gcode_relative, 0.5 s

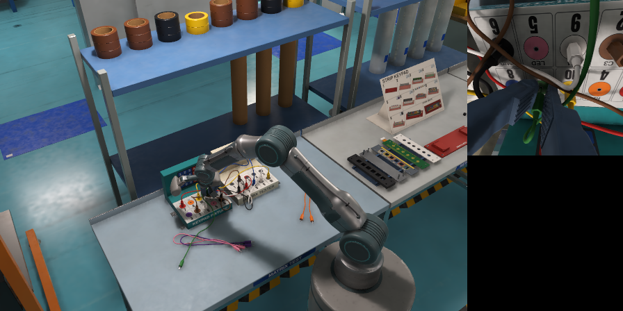R 713 197 66, 36 -14 -92, 37 93 0, 11. Base. Camera -483 817 1347, 65 -42 -63, -57 -82 -3

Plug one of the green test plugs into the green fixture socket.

G91 G1 X0.0 Y0.1 Z-5.2 A0.0 B0.0 C0.0 S0.3
